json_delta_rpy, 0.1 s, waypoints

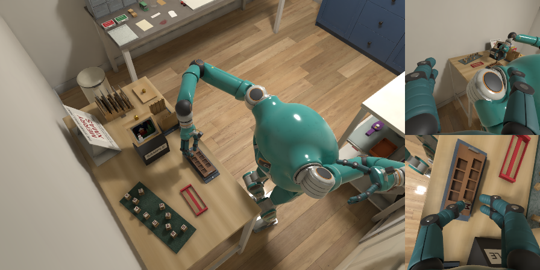R 446 -134 86, 4 40 -92, 78 56 28, 26, tips 0 -22 145, 12 20 146, -12 22 147. L -1 302 311, 94 -32 -9, -32 -95 -2, 126, tips 0 75 145, 12 -74 147, -12 -74 147. Base. Camera 586 529 1245, -16 -53 -84, -94 33 -3

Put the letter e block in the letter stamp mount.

{"right": {"position": {"x": 44.3, "y": 53.2, "z": 3.3}, "rotation": {"roll": 2.5, "pitch": 2.5, "yaw": -28.7}, "grip": 0.22, "thumb": {"thumb_x": 0.0, "thumb_y": -0.6, "thumb_z": 0.1}, "index": {"index_x": 0.0, "index_y": 0.9, "index_z": 0.1}, "middle": {"middle_x": 0.0, "middle_y": 0.7, "middle_z": 0.1}}, "left": {"position": {"x": 0.5, "y": 0.7, "z": 0.0}}, "base": {"forward": 0.1, "left": -0.1, "turn_left": 0.0}}
